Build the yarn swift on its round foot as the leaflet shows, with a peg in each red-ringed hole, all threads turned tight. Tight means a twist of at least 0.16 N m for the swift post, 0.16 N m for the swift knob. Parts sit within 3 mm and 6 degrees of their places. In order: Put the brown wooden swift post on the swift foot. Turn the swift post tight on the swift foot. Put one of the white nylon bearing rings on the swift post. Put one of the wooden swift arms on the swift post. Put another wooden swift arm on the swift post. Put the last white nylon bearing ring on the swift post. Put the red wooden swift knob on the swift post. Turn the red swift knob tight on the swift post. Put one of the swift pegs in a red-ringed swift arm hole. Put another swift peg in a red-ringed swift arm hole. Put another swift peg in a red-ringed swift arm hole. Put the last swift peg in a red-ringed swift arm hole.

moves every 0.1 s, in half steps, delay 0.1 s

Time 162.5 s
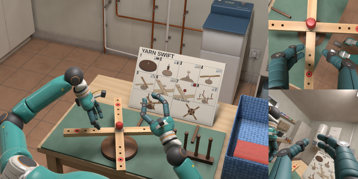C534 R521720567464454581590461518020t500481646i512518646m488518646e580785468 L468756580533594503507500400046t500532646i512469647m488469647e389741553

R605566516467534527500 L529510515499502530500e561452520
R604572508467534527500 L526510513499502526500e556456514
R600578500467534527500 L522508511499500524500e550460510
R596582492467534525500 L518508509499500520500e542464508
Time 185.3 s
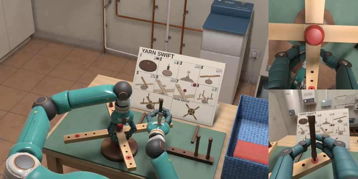C534 R531755594513504599599503487006t500488644i512511646m488511646e553794481 L492770573500600500597500524027t500522645i512477646m488478646e421727559

R500506502
R500508500
R500510498
R500510498
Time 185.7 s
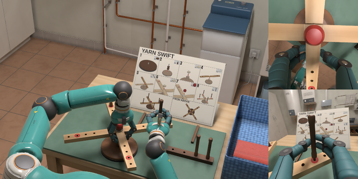C534 R531756594513504599599503487005t500488644i512511646m488511646e553794480 L492770573500600500597500524027t500522645i512477646m488478646e421727559

R500512498
R500514498 L500498500
R500514500
R500516500
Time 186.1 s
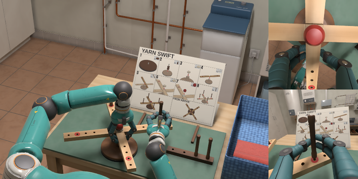C534 R531758594513503599599503487005t500488644i512511646m488511646e552795479 L492771572499600500597501524027t500522645i512477646m488478646e421727559

R500518500
R500518500e504502494
R500520500
R500522502498500500500
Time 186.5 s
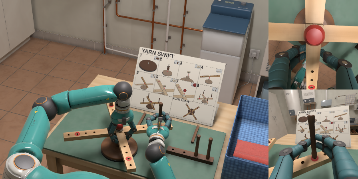C534 R531760594513503599599503487005t500488644i512511646m488511646e552796478 L492771572499600500597501524027t500522645i512477646m488478646e421727559

R500524502
R500522500
R500524500
R500524500t500528484m500474486
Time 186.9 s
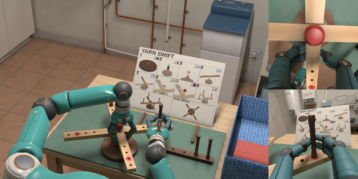C534 R531762594513502599599502487006t500488644i512511646m488511646e552797477 L492771572499600500597501524027t500522645i512477646m488478646e421727559

R500500502498500500500 L500500502500500500500
hold
hold
hold
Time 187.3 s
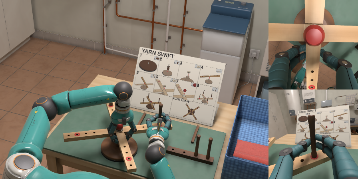C534 R531761594513502599599502487006t500488644i512511646m488511646e552797477 L492771572499600500597501524027t500522645i512477646m488478646e421727559

hold
hold
R500500500496500500500 L500500500
R500496500t500522489i500479490m500480490
R502496500t500508497i500493497m500493497
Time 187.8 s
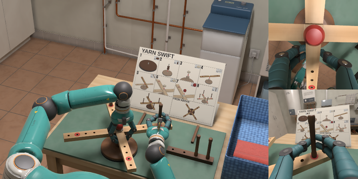C534 R531761594513503599599502487006t500488644i512511646m488511646e552796477 L492771572499600500597501524027t500522645i512477646m488478646e421727559

Rt500499500i500501500m500501500
R500498500t500498500i500502500m500502500
Rt500497500i500503500m500503500
Rt500497500i500503500m500503500
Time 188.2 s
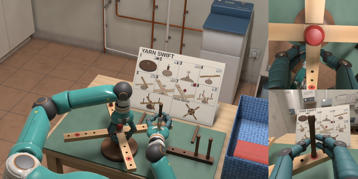C534 R531761594513504599599502487011t500485645i512513647m488513646e553796478 L492771572499600500597501524027t500522645i512477646m488478646e421727559

Ri500503500m500503500
Ri500504500m500503500
Rt500499500
Rt500499500m500502500
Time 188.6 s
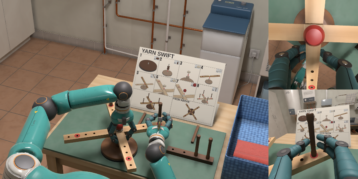C534 R531760594513504599599502487017t500483645i512517646m488517646e553796478 L492771572499600500597501524027t500522645i512477646m488478646e421727559

Rt500498500
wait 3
R503502478
R508506454500502500500
R528520439502506500500e516524443
